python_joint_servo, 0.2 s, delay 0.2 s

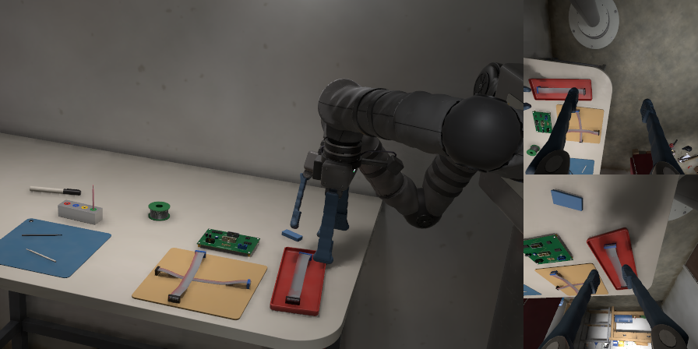R joints 10 19 4 131 157 157 71, 437 -232 94, 29 34 -89, -90 42 -13, 46. L joints 113 27 -109 110 -100 91 -154, 458 71 219, 0 0 -100, 40 92 0, 124. Camera 774 1304 859, -13 -91 -38, -99 11 7
right.servo_j([0.180, 0.334, 0.069, 2.285, 2.743, 2.747, 1.233])
right.gripper.move(0.046)
left.servo_j([1.967, 0.473, -1.895, 1.913, -1.748, 1.590, -2.681])
left.gripper.move(0.124)

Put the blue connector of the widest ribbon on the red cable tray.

right.servo_j([0.166, 0.280, 0.134, 2.307, 2.785, 2.714, 1.232])
